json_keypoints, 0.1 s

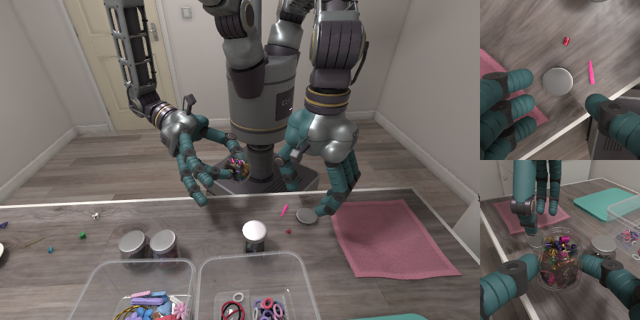R 400 -608 151, 93 15 -34, 19 -98 7, 48, tips 0 -40 231, 37 124 232, 0 36 234, -37 125 232. L 592 -512 105, 0 0 -100, -100 -8 0, 68, tips 0 49 231, 37 -47 234, 0 -47 234, -37 -47 234. Camera 788 -952 539, -58 57 -58, 72 69 -5
{"right": {"points": [289.1, -626.0, 192.0, 394.0, -574.3, 148.8, 406.7, -640.8, 153.4], "thumb": [0.0, -39.9, 231.1], "index": [36.8, 123.9, 232.2], "middle": [0.0, 36.3, 234.1], "ring": [-36.8, 124.7, 232.3]}, "left": {"points": [592.6, -511.4, 225.3, 548.6, -515.4, 105.4, 635.8, -508.3, 105.1], "thumb": [0.0, 49.0, 231.5], "index": [36.8, -46.8, 234.3], "middle": [0.0, -46.8, 234.3], "ring": [-36.8, -46.6, 234.4]}}

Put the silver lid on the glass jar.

{"right": {"points": [289.0, -626.2, 192.0, 395.3, -581.7, 149.5, 405.3, -633.7, 153.1], "thumb": [0.0, -14.8, 223.1], "index": [36.9, 124.0, 232.2], "middle": [0.0, -3.6, 218.1], "ring": [-36.9, 125.0, 232.1]}, "left": {"points": [594.3, -509.9, 202.1, 551.3, -507.1, 81.9, 638.6, -514.6, 82.4], "thumb": [0.0, 49.2, 231.4], "index": [36.9, -46.9, 234.2], "middle": [0.0, -46.9, 234.2], "ring": [-36.9, -46.7, 234.4]}}
